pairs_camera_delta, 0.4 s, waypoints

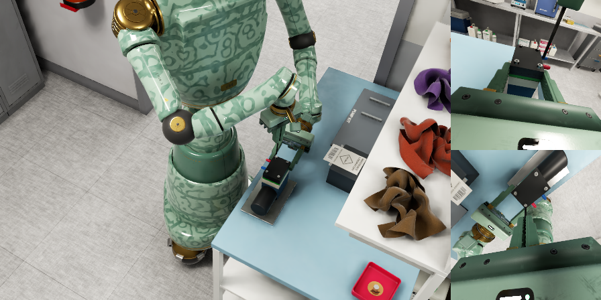R 151 -37 1440, 0 63 78, -83 43 -35, 3. L 172 37 1519, -47 78 -40, -88 -38 30, 56. Base. Camera 1296, 1 -63 -77

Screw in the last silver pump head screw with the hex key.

R: position x=-1 y=+3 z=-2 rotation rx=-0.2 ry=-34.7 rz=-42.4 grip=-3 | L: position x=+0 y=+0 z=+0 rotation rx=+0.0 ry=-0.1 rz=-0.1 grip=-11 | base forward=+0 left=+0 turn_left=+0.0
